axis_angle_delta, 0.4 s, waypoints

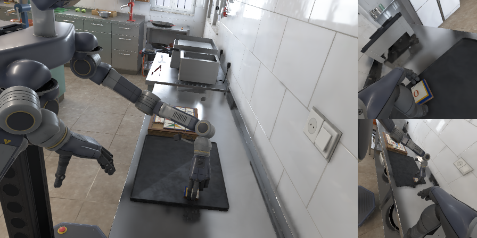R 243 -319 274, 0 0 -100, 74 67 0, 96, tips 15 -12 123, 21 106 124, 4 106 125, -13 107 122, -28 104 102. L 557 -55 26, 0 0 -100, 9 100 0, 65, tips 15 -7 124, 23 -88 126, 7 -86 126, -10 -40 66, -21 -39 59. Base. Camera 434 -831 715, 4 89 -45, 99 2 12

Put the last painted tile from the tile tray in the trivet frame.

right position: 0.0 0.0 0.0; rotation: -0.95 -0.30 -0.02 0.1
left position: -0.1 0.0 -0.6; gripper: 5.4; thumb: 0.0 -0.6 0.0; index: 0.0 0.4 0.0; middle: 0.0 0.7 0.0; ring: 0.0 0.0 -0.1; little: 0.0 0.0 -0.1
base: 0.0 0.0 0.0
